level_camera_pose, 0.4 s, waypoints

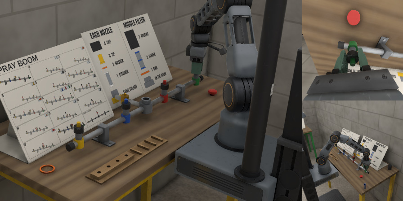R 223 703 1910, 1 100 0, -24 0 -97, 29. Base. Camera 798, 2 41 91, 100 -5 0
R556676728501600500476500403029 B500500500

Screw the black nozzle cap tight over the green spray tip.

R556676727501600500474500403044
